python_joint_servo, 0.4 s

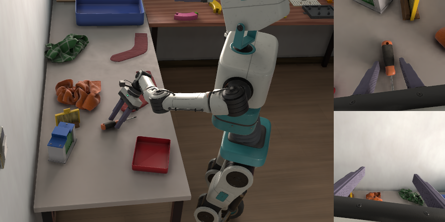R joints 26 52 39 139 -105 82 19, 434 -329 546, 95 30 -7, 30 -95 -3, 128. L joints 69 -4 -97 55 -138 88 115, 587 65 21, 39 43 -82, 74 -67 0, 54. Torso joints 390. Base. Camera 19 1519 1403, 16 -75 -64, -96 -27 7
right.servo_j([0.457, 0.911, 0.675, 2.425, -1.832, 1.424, 0.334])
right.gripper.move(0.128)
left.servo_j([1.201, -0.071, -1.691, 0.953, -2.400, 1.530, 2.016])
left.gripper.move(0.054)
torso.move(0.390)
base.move(0.000, 0.000, 0.000)

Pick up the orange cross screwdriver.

right.gripper.move(0.084)
left.gripper.move(0.018)
